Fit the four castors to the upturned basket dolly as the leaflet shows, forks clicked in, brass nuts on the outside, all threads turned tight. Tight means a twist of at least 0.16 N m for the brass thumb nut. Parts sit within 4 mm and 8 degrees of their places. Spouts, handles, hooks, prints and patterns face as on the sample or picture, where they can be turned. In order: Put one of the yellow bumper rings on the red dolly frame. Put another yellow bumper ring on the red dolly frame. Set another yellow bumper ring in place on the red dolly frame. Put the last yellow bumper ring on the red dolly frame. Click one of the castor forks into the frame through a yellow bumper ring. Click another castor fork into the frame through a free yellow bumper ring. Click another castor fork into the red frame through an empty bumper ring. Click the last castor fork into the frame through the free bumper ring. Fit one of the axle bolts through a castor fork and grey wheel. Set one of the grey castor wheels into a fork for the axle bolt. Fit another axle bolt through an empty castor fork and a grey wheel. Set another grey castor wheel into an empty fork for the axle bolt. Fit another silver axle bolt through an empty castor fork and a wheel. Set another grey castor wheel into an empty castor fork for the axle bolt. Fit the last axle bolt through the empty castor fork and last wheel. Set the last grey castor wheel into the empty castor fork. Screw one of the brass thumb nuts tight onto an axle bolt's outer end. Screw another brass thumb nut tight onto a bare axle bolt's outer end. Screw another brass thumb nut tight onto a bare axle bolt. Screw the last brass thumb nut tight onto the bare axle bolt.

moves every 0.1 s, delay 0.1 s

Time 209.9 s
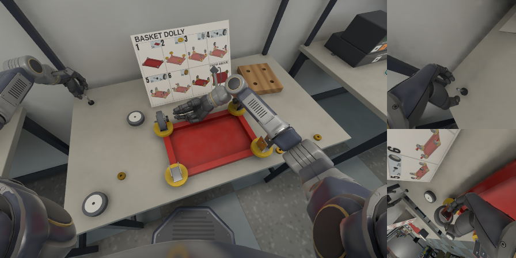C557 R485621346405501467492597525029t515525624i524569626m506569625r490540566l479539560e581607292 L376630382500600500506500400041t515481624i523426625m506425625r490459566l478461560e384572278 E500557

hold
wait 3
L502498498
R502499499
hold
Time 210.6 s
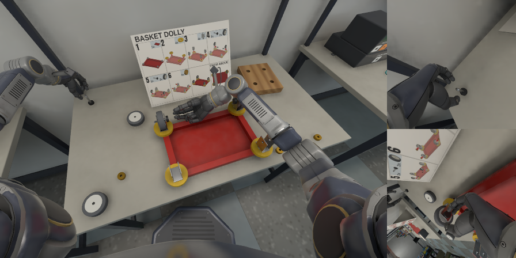C557 R485622346405501467492597525029t515525624i524569626m506569625r490540566l479539560e581607292 L376630382500600500506500400041t515481624i523426625m506425625r490459566l478461560e384572278 E500557

hold
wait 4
L501501499
L501505499500501500500
L501511499
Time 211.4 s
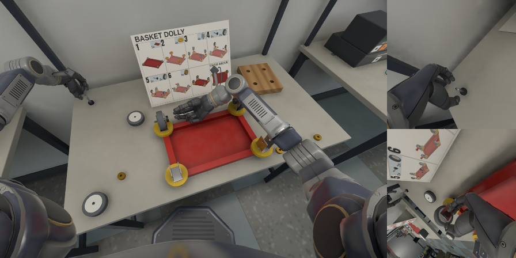C557 R486621346405501467492597525029t515525624i524569626m506569625r490540566l479539560e581607292 L376631382500600500505500400041t515481624i523426625m506425625r490459566l478461560e384572278 E500557

L501515499
L501518499
L501519499
L502519499
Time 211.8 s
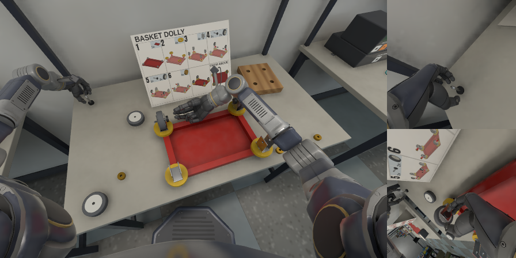C557 R486621346405501467492597525029t515525624i524569626m506569625r490540566l479539560e581607292 L376638382500600500505500400041t515481624i523426625m506425625r490459566l478461560e386576279 E500557

L501517500
L502513499
L501507499e503501503
L501502499
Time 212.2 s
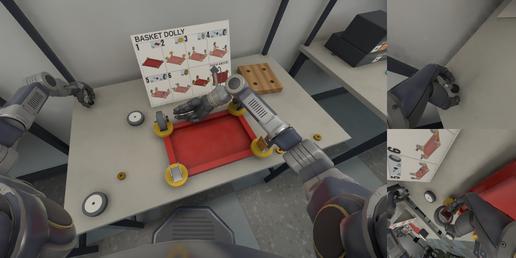C557 R486621346405501467492597525029t515525624i524569626m506569625r490540566l479539560e581607292 L376645382500600500505500400041t515481624i523426625m506425625r490459566l478461560e388580280 E500557

hold
hold
Lt500494500i500504500m500505500
hold
Li500504500m500505500
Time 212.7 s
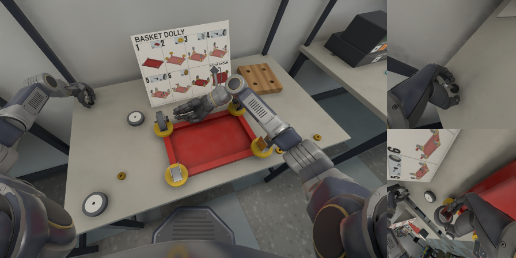C557 R486622346405501467492597525029t515525624i524569626m506569625r490540566l479539560e581607292 L376645382500600500505500400037t515479624i523428625m506428625r490459566l478461560e388580280 E500557

Lt500495500i500504500m500505500
Li500504500m500505500
Lt500495500i500504500m500505500
Lt500495500i500504500m500505500
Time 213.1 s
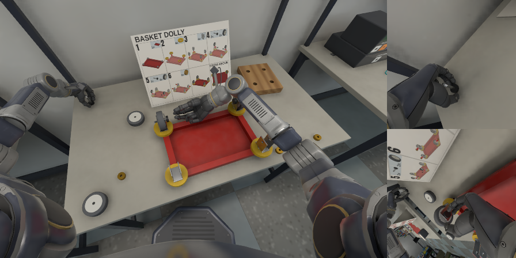C557 R486622346405501467492597525029t515525624i524569626m506569625r490540566l479539560e581607292 L376645382500600500505500400026t515475625i523433625m506434625r490459566l478461560e388580280 E500557

Lt500495500i500504500m500505500
Lt500494500i500504500m500505500
Lt500499499i500504500m500500499
Lt500494498i500501499m500503498r500500499
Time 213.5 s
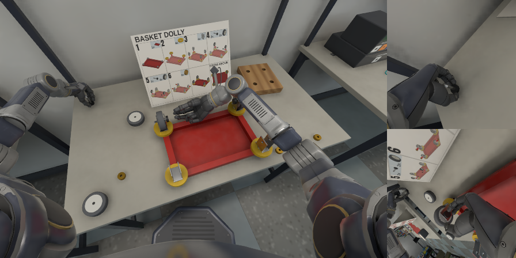C557 R486622347405501467492597525029t515525624i524569626m506569625r490540566l479539560e581607292 L376645382500600500505500400021t515473625i524436625m506438626r490459566l478461560e388580280 E500557

Lt501487496i499503498m500506497r500500497l501499498
Lt501480495i499506498m500508497
Lt501481495i499507498m500508497r500500497l501499497
Li499508498r500500497
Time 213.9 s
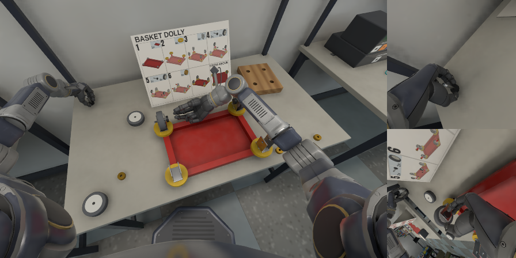C557 R486622346405501467492597525029t515525624i524569626m506569625r490540566l479539560e581607292 L376646382500600500505500400019t516470624i523436625m506438625r490459564l479460558e388580280 E500557

Lt501483495m499509497l500500498
Lr500500497l500500498
Ll500500498
hold
R501497499499501500500t500494500i500506500m500506500 L501498499r500499497l500499498
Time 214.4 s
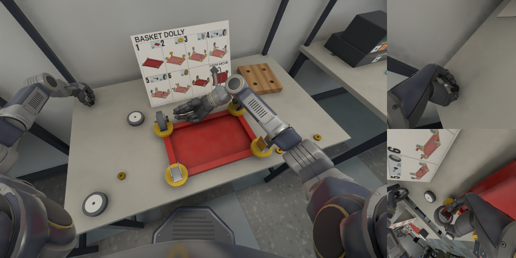C557 R486622346405501467492597525029t515525624i524569626m506569625r490540566l479539560e581607292 L376645382500600500505500400018t516470624i524436625m506438625r490459560l479460555e388580280 E500557

R501491499498502499500 L501495499
R503481500495504499500 L501488499
R504469500492507499500i500501500m500501500 L503479498501501499500r500499498l500499498
R505459500489509499500 L506471497501501496500
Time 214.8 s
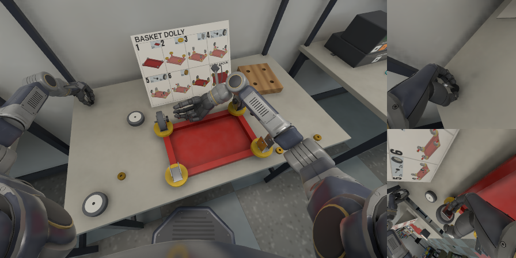C557 R486618347404500471494598521039t515520624i524574626m506574625r490540566l479539560e582606292 L377644382500600500505500400018t516470624i524436625m506438625r490459558l478459553e387579280 E500557

R506452500487511498500e509481512 L511464495500500493500
R508454502486512498500e509478513 L516459494500500489500
R511463506487512499500e507481511 L521456493501501485500
R511477509488510499500 L524454492501502483500
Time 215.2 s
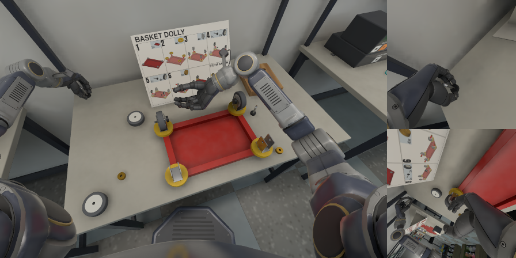C557 R488599348401499487499600503040t515519624i524574626m506574625r490540566l479539560e586599297 L381629380511599500504500400018t516470624i524436625m506438625r490458556l478458551e384574277 E500557

R509490509490508499500 L525454491501502482500e495490494
R504499507494505500500 L525454492501501482500e496490495
R500502503497503500500 L525455492501501482500e497492496
R498502501 L526456491501501482500
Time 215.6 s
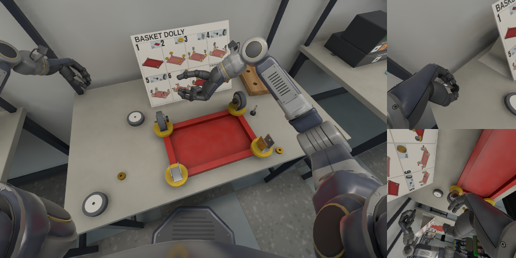C557 R491593353400500499500599489040t515519624i524574626m506574625r490540566l479539560e587595299 L392609377536593502502501400018t516470624i524436625m506438625r490458556l478458551e381570273 E500557

L526457490501501482500
L529462490501502482500
L534471489501502482500
L540481488501501482500e500514492
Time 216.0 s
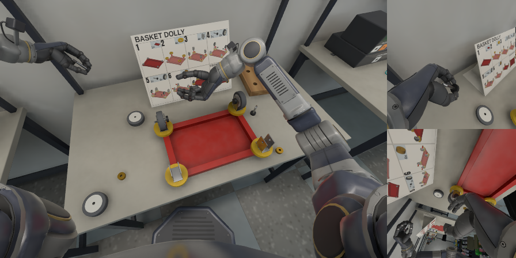C557 R491594353400500500500599488040t515519624i524574626m506574625r490540566l479539560e586595299 L405591374559580502501503400018t516470624i524436625m506438625r490458556l478458551e380569271 E500557

L544491486501501482500e501520490
L548497485501501482500e504527491
L550500485501502482500e506529490
L550502485501502482500
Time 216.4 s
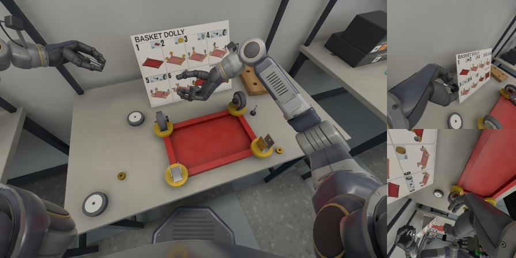C557 R491594353400500500500599488040t515519624i524574626m506574625r490540566l479539560e586595299 L424585368579562502500504400018t516470624i524436625m506438625r490458556l478458551e381578266 E500557

L550504485501501482500
L551505485501501482500
L550507484501501482500e519536492
L550511485501501483500e522536491
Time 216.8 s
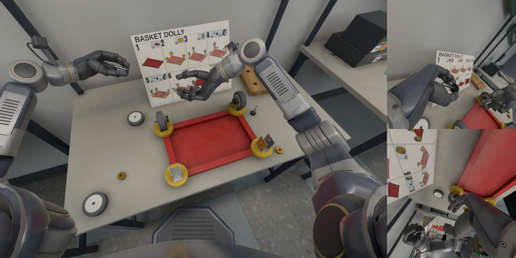C557 R491594353400500500500599488040t515519624i524574626m506574625r490540566l479539560e586595299 L447586362592538501499506400018t516470624i524436625m506438625r490458556l478458551e386593262 E500557

L550513485502501483500t500484495r499499499e528538492
L547513486502502483500e531537492
L541512487501501485500
L532509490500501489500
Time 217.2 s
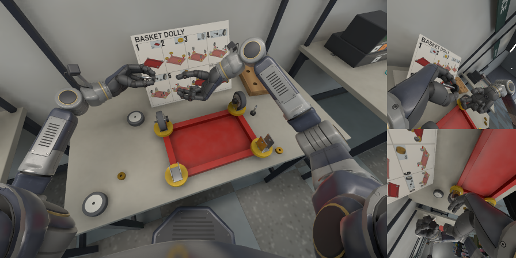C557 R491594353400500500500599488040t515519624i524574626m506574625r490540566l479539560e586595299 L468590356599513500499508400018t515470624i523436625m506438626r490457556l478458551e397609257 E500557

L522506493500501493500
L512503496
L504501497500500499500
hold
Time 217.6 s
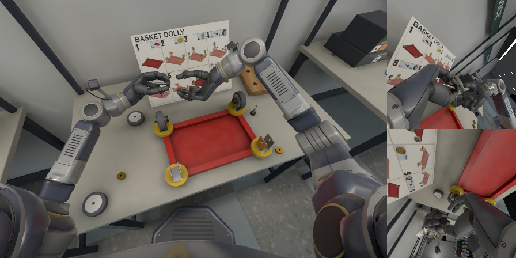C557 R490594353400500500500599488040t515519624i524574626m506574625r490540566l479539560e586595299 L478593353600501499499508400018t515470624i523436625m506438626r490457556l478458551e406617255 E500557

hold
hold
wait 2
L500500500
hold
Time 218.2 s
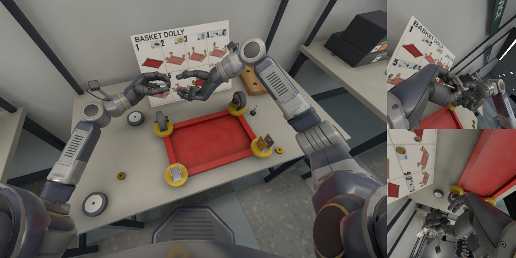C557 R490594353400500500500599488040t515519624i524574626m506574625r490540566l479539560e586595299 L478593353600500499499508400018t515470624i523436625m506438626r490457556l478458551e406617255 E500557

L500500499
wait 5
R497499498
R494499498500501500500
R489498498
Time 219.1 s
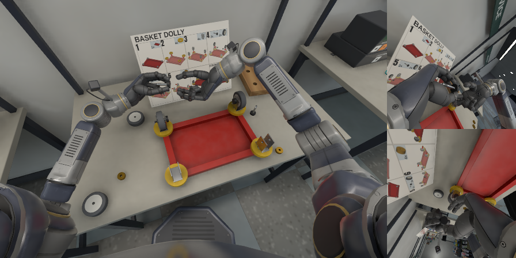C557 R490594353400500500500599488040t515519624i524574626m506574625r490540566l479539560e586595299 L478594353600500499499508400018t515470624i523436625m506438626r490457556l478458551e406617255 E500557

R486498498500501499500
R487498498
R489499498500501500500
R492499499
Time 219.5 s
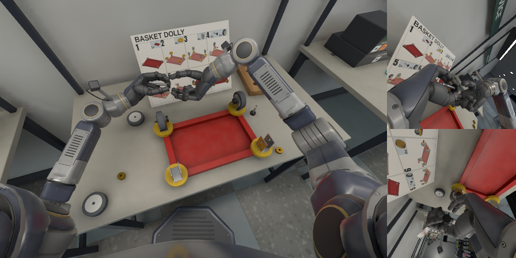C557 R485593353400501502501599488040t515519624i524574626m506574625r490540566l479539560e583594301 L478594353600500499499508400018t515470624i523436625m506438626r490457556l478458551e406617255 E500557

R495499499
hold
hold
Rt500504500i500495500m500496500
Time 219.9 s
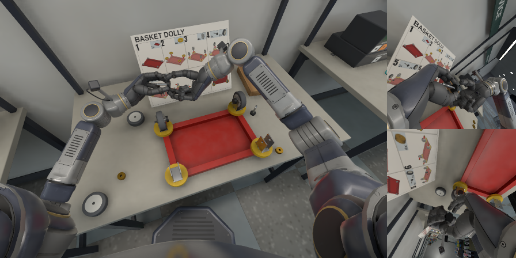C557 R482593353400501502500599488040t515519624i524574626m506574625r490540566l479539560e582594302 L478594353600500499499508400018t515470624i523436625m506438626r490457556l478458551e406617255 E500557

Rt500505500m500495500
Ri500494500m500495500
Rt500504500i500494500m500495500
Rt500503500i500494500m500495500
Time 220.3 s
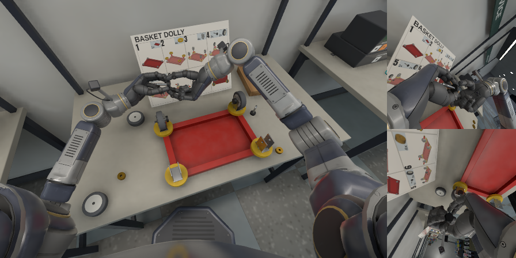C557 R482593353400501502501599488030t515524624i524568626m506569625r490540566l479539560e582594302 L478594353600500499499508400018t515470624i523436625m506438626r490457556l478458551e406617255 E500557

Rt500503500i500494500m500495500
Rt500503500i500494500m500495500
Rt500504500i500499499m500495500
Rt500501500m500495500
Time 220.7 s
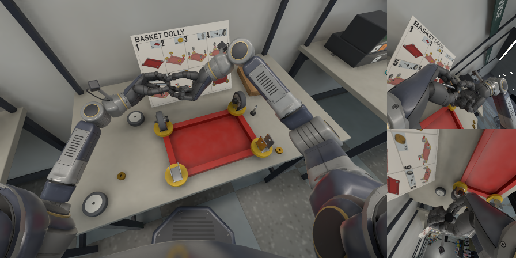C557 R482593353400501502501599488022t515527624i524563626m506563626r490540566l479539560e582594302 L478593353600500499499508400018t515470624i523436625m506438626r490457556l478458551e406617255 E500557

Rt500503499i499495499m500498499
Rt501510497i499491498m500495497r500501498l500501498
Rt501515496i498489498m500493497r500500497l501500497
Rm500493497
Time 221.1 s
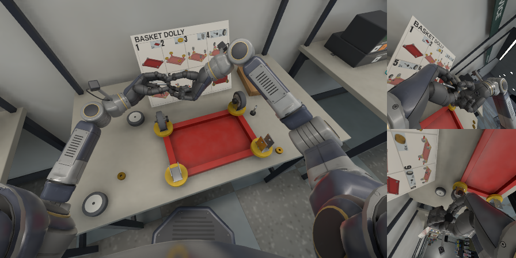C557 R482593353400501502501599488019t515528624i524562626m506562625r490540565l479539559e582594302 L478593353600500499499508400018t515470624i523436625m506438626r490457556l478458551e406617255 E500557

Rr500500497l501500497
Rr500500497
Ri499490497l500500498
Rr500500497l500500498
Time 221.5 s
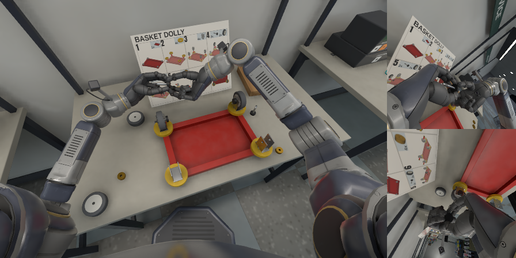C557 R482593353400501502501599487019t515528624i524562626m507562625r490540561l479539555e582594302 L478593353600500499499508400018t515470624i524436625m506438626r490457556l478458551e406617255 E500557

hold
Rr500501497l500501498
Lt501492498i499505499m500505498
Lt500499500i500501500m500501500
Rr500501498l500501498 Lt500501500i500498500m500498500
Lt500502500i500497500m500497500
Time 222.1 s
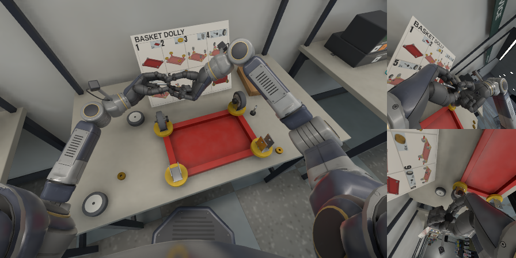C557 R482593353400501502501599487019t515528624i525562626m507562625r490541558l479540553e582594302 L478593353600500499499508400020t515472625i524436625m506437626r490457556l478458551e406617255 E500557

Lt500503500i500496500m500496500
Rt502514496r499502499l500501499 Lt500506500i500494500m500492500r500501502l500501501
Lr500502506l500500503
Lt500503500i500498500r500501504l500501504
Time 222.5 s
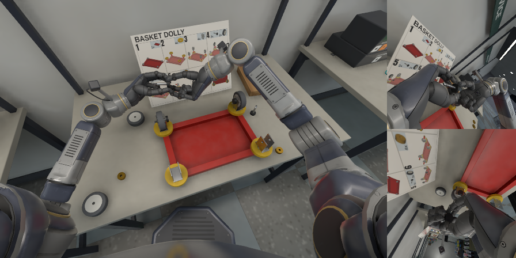C557 R482593353400501502500599488018t515528624i525562626m507562625r490542556l478542551e582594302 L478594353600500499499508400030t515476625i524430625m506431626r490458557l478459551e406617255 E500557

Lm500499500r501503504l501503504
Lr500501505l501502505
hold
hold
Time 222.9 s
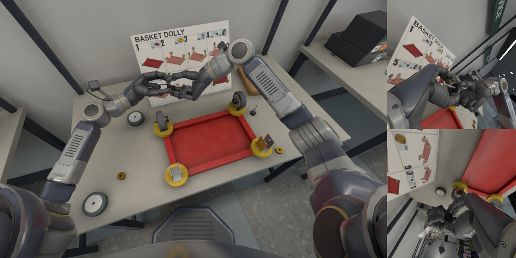C557 R482593353400501502500599488018t515528624i525562626m507562625r490543556l478542550e582594302 L478594353600500499499508400034t515478625i524429625m506428626r490460563l478461557e406617255 E500557

L492499499r500500502l500500502
L482499499
L471500500r500500501
L464500500e493495496
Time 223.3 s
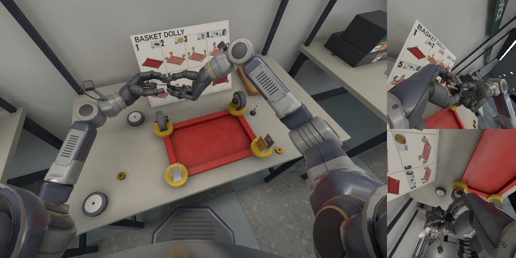C557 R482593353400501502500599488018t515528624i525562626m507562625r490543556l478542550e582594302 L473593353600500499499508400034t515478625i524429625m506428626r490460566l478461560e406617254 E500557

L466499500e491494498
L474499500e493496499
L487500499e497498501
L497500499e499499501
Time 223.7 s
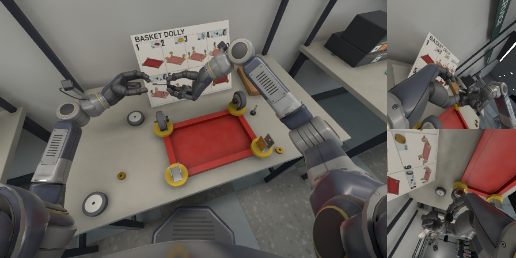C557 R482593353400501502501599488018t515528624i525562626m507562625r490543556l478542550e582594302 L460593354600500499499508400034t515478625i524429625m506428626r490460566l478461560e403615252 E500557

Le500499501
L501499499
B499500501
B492503510
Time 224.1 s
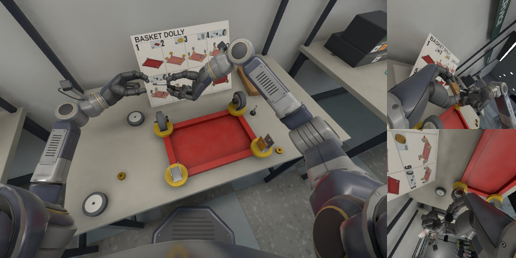C557 R482593353400501502501599488018t515528624i525562626m507562625r490543556l478542550e582594302 L459594354600500499499508400034t515478625i524429625m506428626r490460566l478461560e403615252 E500557

B479507525
B465511542
Rt503514496 B453513554
B447515561
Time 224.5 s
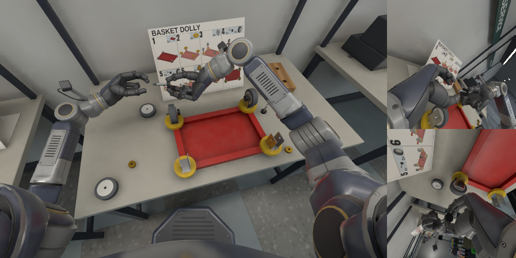C558 R482593352400501502500599487018t515528624i525562626m507562625r490543556l478542550e584594301 L459594353600500499499508400034t515478625i524429625m506428626r490460566l478461560e404615255 E500557

B446515562
B451513558
L504501503500500500500 B460511548
R504501503 L504500502 B473508533
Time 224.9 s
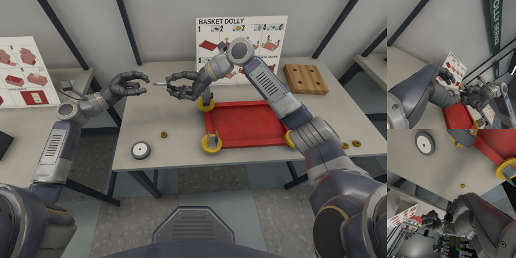C557 R482593353400501502501599488018t516528624i525562626m507561625r490543556l478542550e585594304 L460594354600500499499509400034t515478625i524429625m506428626r490460566l478461560e405615257 E500557

Rt502516495i498489496m499493497 B488504515
hold
Rt502517495
hold
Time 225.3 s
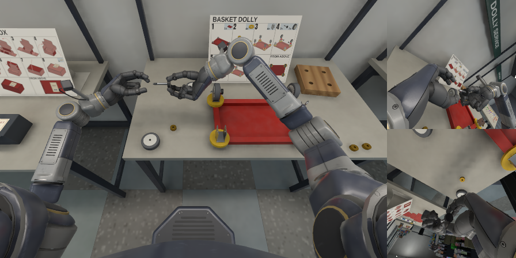C557 R482593354400501502500599488018t516528624i525561626m506561625r490543556l478542550e582594302 L460594354600500499499508400034t515478625i524429625m506428626r490460566l478461560e403615253 E500557

Rt502518495
Ri497489496
Rm500493497
Rt503519494i497488496
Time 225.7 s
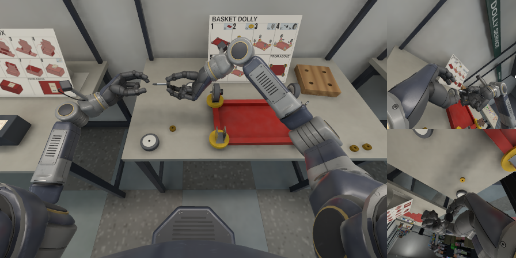C557 R482593353400501502501599488018t515528624i524562626m506561625r490543556l478542550e582594302 L459593354600500499499509400034t515478625i524429625m506428626r490460566l478461560e403616252 E500557

hold
Rt503520494
Rm500492497 Lt500502500i500498500m500498500
Rt502520494i498487496 L500498497500500502500t500510500i500489500m500490500
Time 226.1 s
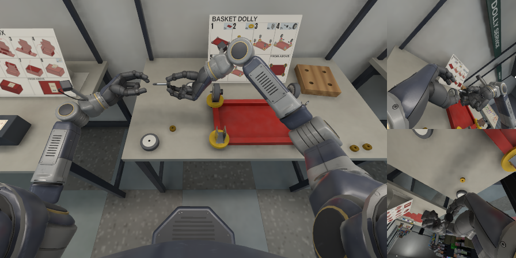C557 R482593353400501502501599488018t516528624i524562626m506561625r490543556l478542550e582594302 L459594354600500499499508400034t515478625i524429625m506428626r490460566l478461560e403615252 E500557

L500496495501500504500t500519500i500481500m500482500
L500493492501500508500t500525500i500475500m500476500
L500490489501501512500m500481500
L499488485502501515500t500511499m500489499
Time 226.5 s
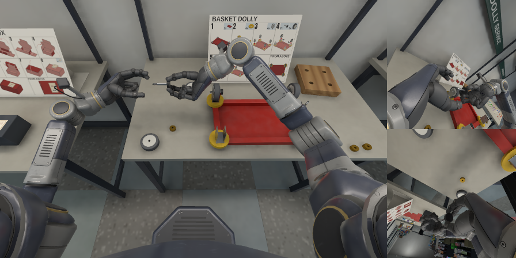C557 R482593353400501502501599488018t516529624i525562626m506561625r490543556l478542550e582594302 L459592352600509499498509400077t515499625i524406626m506407626r490460566l478461560e401614251 E500557

L500488482503501518500
L500489481502500519500i500499500e474472493
L500491480502500519500
L500494480502501519500
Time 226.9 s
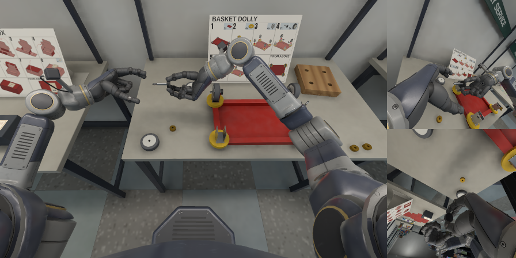C557 R482593353400501502500599488018t516529624i525562626m506561625r490543556l478542550e582594302 L458588344594535499495511401090t515505624i524401625m506400625r490460566l478461560e391604248 E500557

L500496480502501519500
L500500482502501519500
L501504484503501519500e486473497
L502508488503501519500e487473500
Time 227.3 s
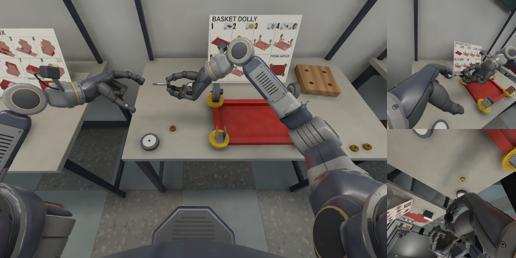C557 R482593353400501502501599488018t516529624i525562626m506561625r490543556l478542550e582594302 L457589337580560500490512401090t515506624i524401625m506400625r490460566l478461560e383593245 E500557

L503512492502501519500e489476504
L503516494502501519500e492477508
L503517495502501519500
L503517495502501519500
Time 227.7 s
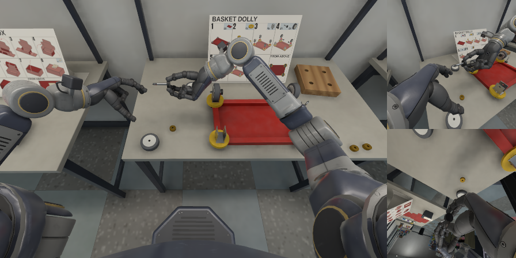C557 R482593353400501502501599488018t516529624i525562626m506561625r490543556l478542550e582594302 L457596334559581501485512402090t515506624i524401625m506400625r490460566l478461560e378582246 E500557

L503517495502501519500
L504518494502501519500
L504519494502501519500
L503519495502500519500
